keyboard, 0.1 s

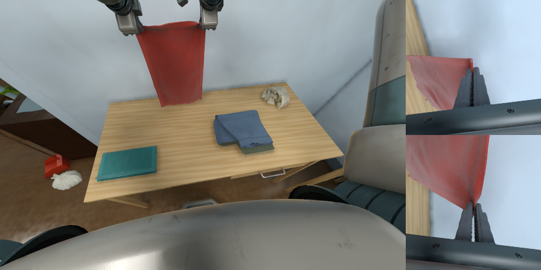R -1 221 679, -12 62 78, -9 -79 61, 6. L -249 221 641, -12 61 78, -9 -79 61, 3. Base. Head -9 57. Camera 1524, 0 84 54, 100 0 0

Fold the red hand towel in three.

R> d1 f8 s5 k1 L> d1 f8 s6 k1 x2
